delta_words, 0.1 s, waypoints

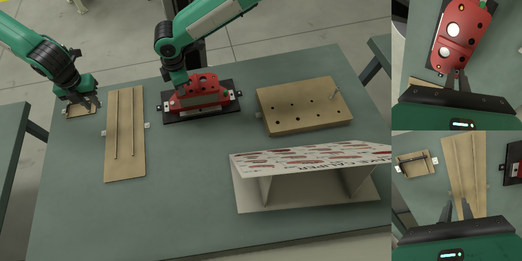R -413 588 417, 0 100 0, 99 0 13, 24. L -120 610 471, -1 100 -2, 37 -1 -93, 11. Base. Camera 1541, -10 89 45, 99 11 0

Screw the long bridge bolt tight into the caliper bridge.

R right 0 ccw 1 L right 1 up 1 away 2 tipaway 0 close 11 B500499500
